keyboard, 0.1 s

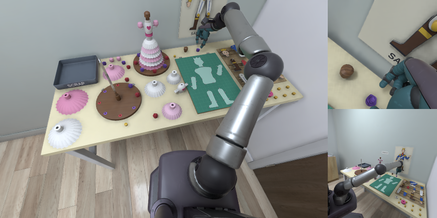R 217 495 761, -10 99 -4, -37 0 93, 22, tips 15 21 124, 16 72 126, 6 43 74, -10 41 66, -21 39 60. Base. Camera 547, 0 86 52, 100 0 0

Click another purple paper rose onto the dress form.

> x1
